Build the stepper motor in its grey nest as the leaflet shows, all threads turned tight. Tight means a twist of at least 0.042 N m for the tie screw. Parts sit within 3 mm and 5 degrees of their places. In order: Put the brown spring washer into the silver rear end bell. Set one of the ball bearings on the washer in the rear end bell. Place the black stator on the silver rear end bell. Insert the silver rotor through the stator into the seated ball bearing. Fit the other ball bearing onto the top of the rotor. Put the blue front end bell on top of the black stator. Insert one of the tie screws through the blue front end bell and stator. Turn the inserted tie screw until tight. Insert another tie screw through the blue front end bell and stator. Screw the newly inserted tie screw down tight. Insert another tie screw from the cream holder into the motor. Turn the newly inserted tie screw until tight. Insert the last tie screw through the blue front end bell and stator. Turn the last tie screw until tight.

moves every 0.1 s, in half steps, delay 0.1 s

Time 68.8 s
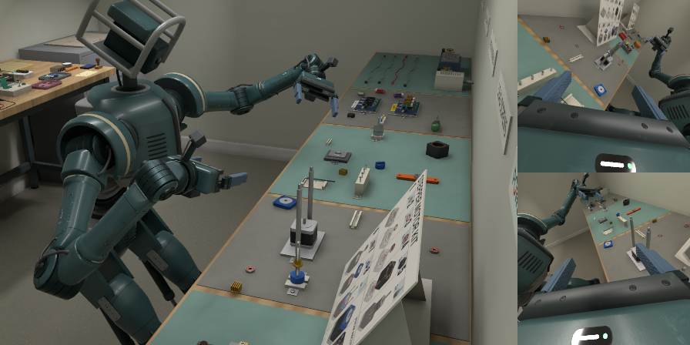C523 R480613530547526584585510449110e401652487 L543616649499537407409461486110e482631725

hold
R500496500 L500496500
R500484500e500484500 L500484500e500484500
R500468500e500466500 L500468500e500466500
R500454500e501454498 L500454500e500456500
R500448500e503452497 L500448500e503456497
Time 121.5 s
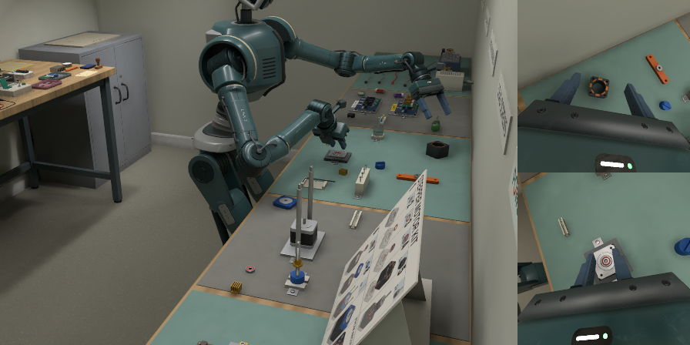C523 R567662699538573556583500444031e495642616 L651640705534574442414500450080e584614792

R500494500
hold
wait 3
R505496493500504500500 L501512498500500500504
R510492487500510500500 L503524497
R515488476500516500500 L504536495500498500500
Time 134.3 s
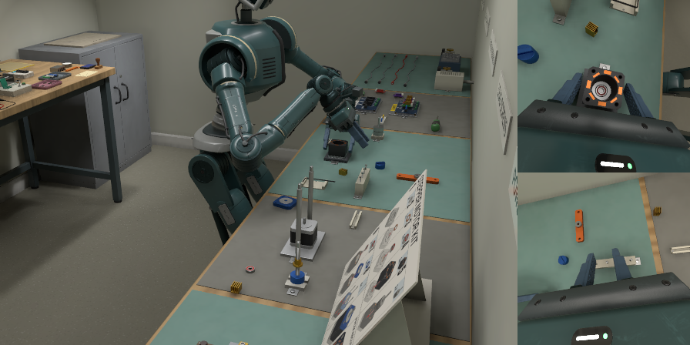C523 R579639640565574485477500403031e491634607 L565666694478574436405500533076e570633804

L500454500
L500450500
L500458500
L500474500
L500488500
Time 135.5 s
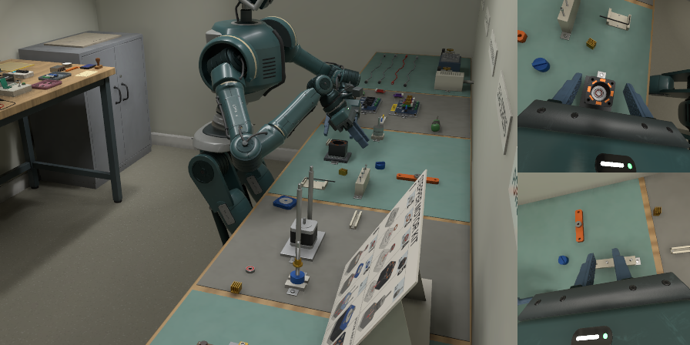C523 R579639640565574485477500403031e491634607 L565654694478574436405500533076e573629803

L505476504500496500500
L512472507500492500460
L523468517502484501460
L532466522502478501460
L541470531502472501500
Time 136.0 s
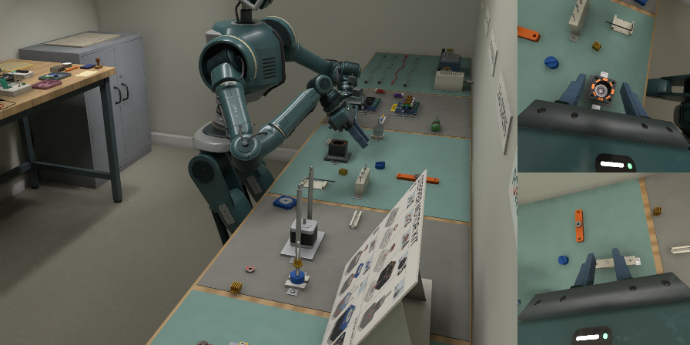C523 R579639640565574485477500403031e491634607 L568647697483574435403499524059e574626804

L549478539502466501500
L551482544502464501500
L552486546502464501500
L551488548502464501500
L551488553503462499500
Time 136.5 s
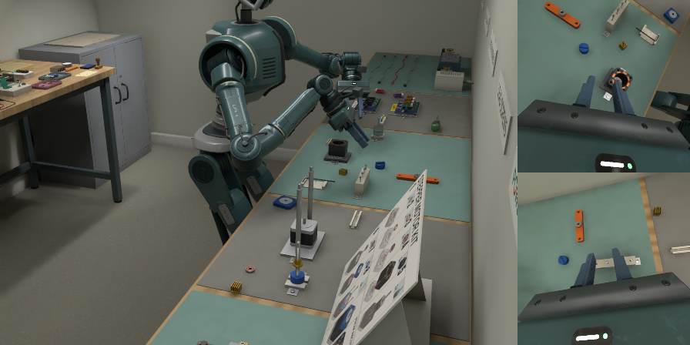C523 R579639640565574485477500403031e491634607 L581641708503575434400498494032e572621814

L550490556504464500500
L549492558504464502500
L547492562502464501500
L546494566502462501500e473464547
L545494567503462499500e472464544
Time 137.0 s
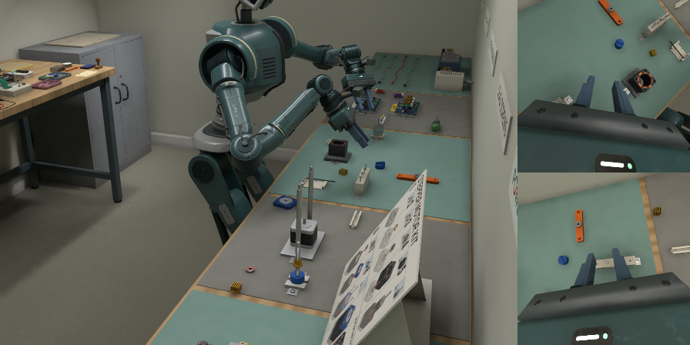C523 R579639640565574485477500403031e491634607 L594639723524577441408498461032e566615826

L542496569503464499500
L541500572502464501500
L537502571504466502500
L531506564504470502500
L525512552503474499500
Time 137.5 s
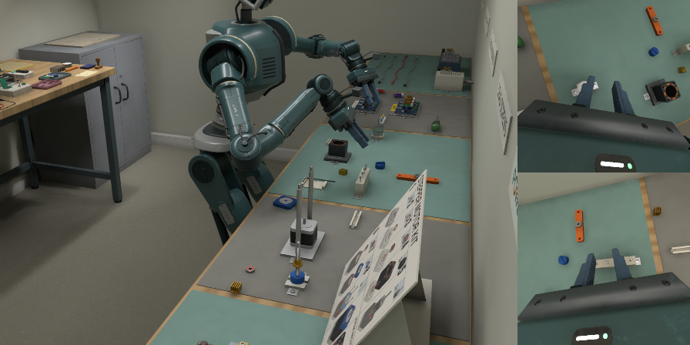C523 R579639640565574485477500403031e491634607 L604638742541578453425499433032e557606837

L518516538501480498500
L510518526500488500500
L507514514502494501500
L502512505
hold
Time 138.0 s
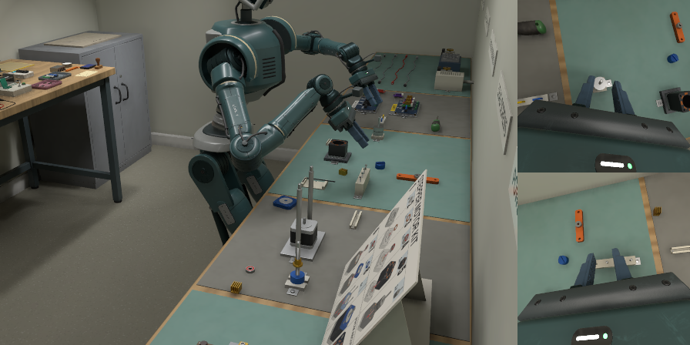C523 R579639640565574485477500403031e491634607 L608642750547579460435500424032e553602841

hold
L500500500
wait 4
L502508496500500500495
L504516495
L509530493
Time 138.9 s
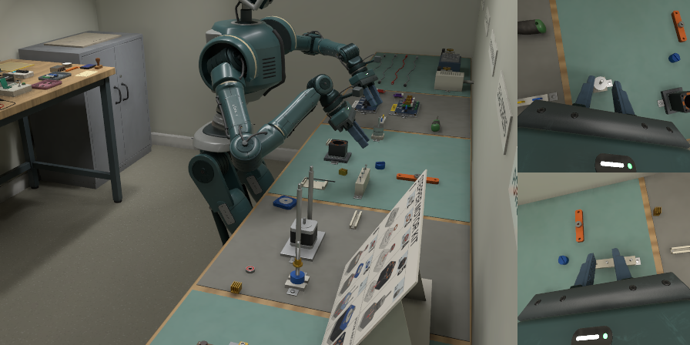C523 R579639640565574485477500403031e491634607 L608643749547579460435501424029e553603841

L510540491
L509546493
L506544496
L503542499
L501534498
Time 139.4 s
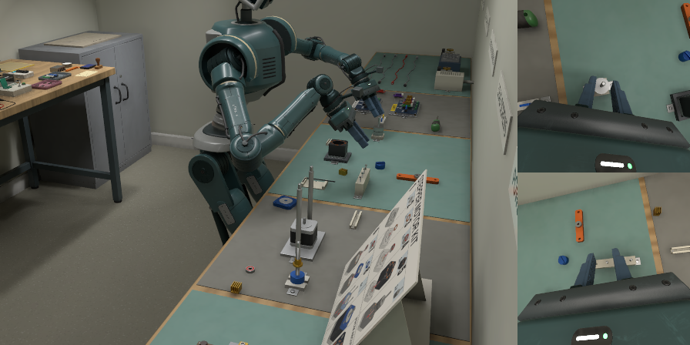C523 R579639640565574485477500403031e491634607 L610653748547579460435500424027e554608838

L500524500498498499500
L499514502
L499506502500500500500
hold
hold
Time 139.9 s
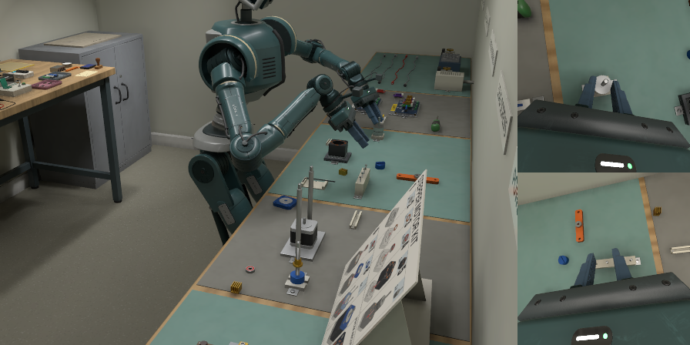C523 R579639640565574485477500403031e491634607 L610659748547579460435500424027e554610838

hold
L500500500500500500472
hold
hold
hold
hold
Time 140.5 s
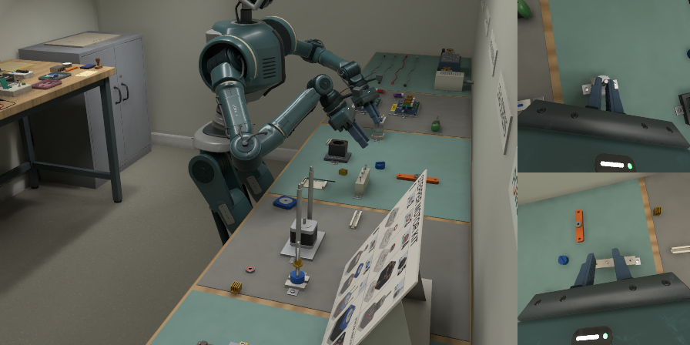C523 R579639640565574485477500403031e491634607 L610659748547579460435500424007e554610838

hold
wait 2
L500492500
L501484498
L498470495500502500500
L492462488500506500500
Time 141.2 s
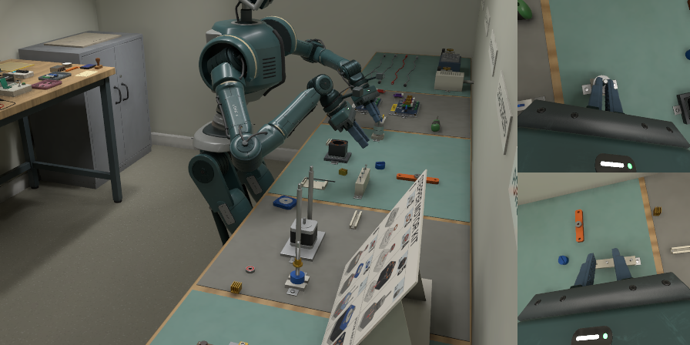C523 R579639640565574485477500403031e491634607 L610657748547579460435500424007e554610838

L486456477500512500500
L480454465498520499500
L473460451498526499500
L466470442501532498500
L459476439501536498500e530510472
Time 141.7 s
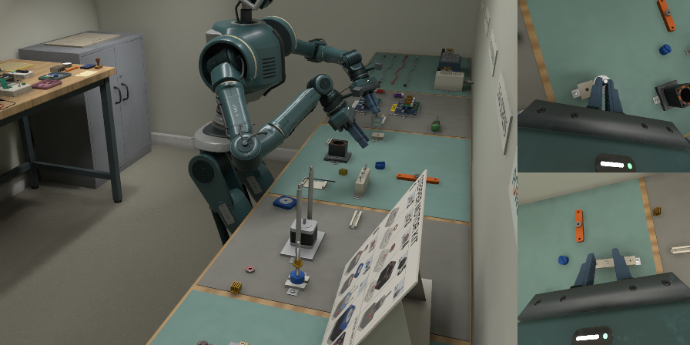C523 R579639640565574485477500403031e491634607 L605647739540579453423500436007e557609836

L456478440498536499500
L454480441498536499500
L453484443500538500500
L452484444500538500500
L451486448500536500500
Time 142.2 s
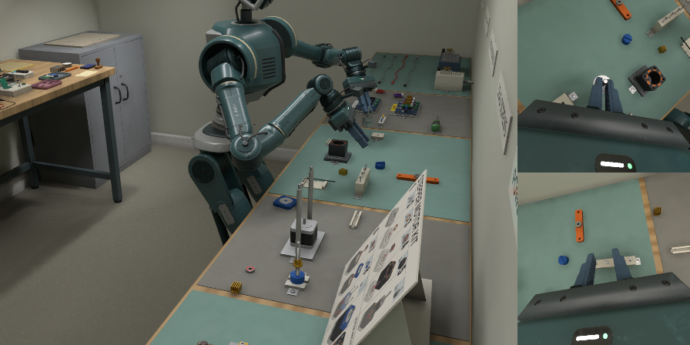C523 R579639640565574485477500403031e491634607 L594642723522579443406500465007e565613828

L449488452500536500500
L450488454500536500500
L448490458498536499500
L450490461498536499500
L448492464499536502500
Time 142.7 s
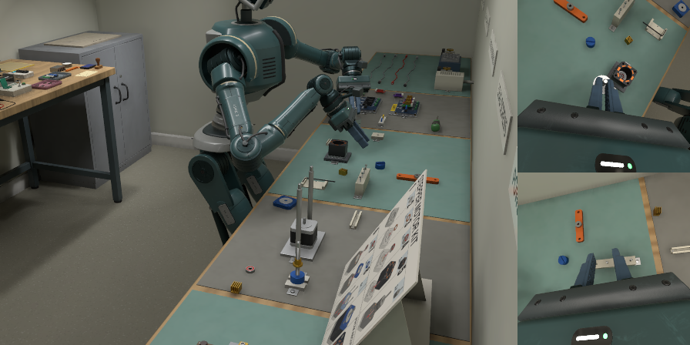C523 R579639640565574485477500403031e491634607 L580639711502579438400501498007e572617817

L451496468500536500500
L457502473500532500500
L464508478500526500500
L474512484500518500500
L482514490500512500500
